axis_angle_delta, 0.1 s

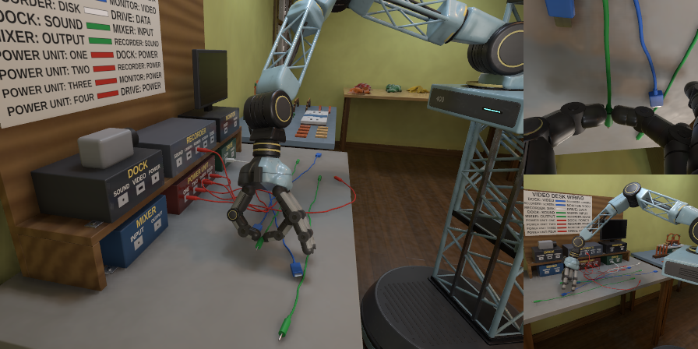R 764 293 46, 7 40 -91, -92 38 9, 5, tips 0 -17 157, 30 99 174, 0 11 160, -30 100 174. Camera 847 884 421, -12 -93 -35, -99 12 2

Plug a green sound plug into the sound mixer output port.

position: 0.5 -0.3 1.8; rotation: 0.03 0.07 -1.00 4.4; gripper: 0.0; thumb: 0.0 0.8 -0.5; index: 0.0 -0.4 0.2; middle: 0.0 -1.3 -0.8; ring: 0.0 -0.5 0.2
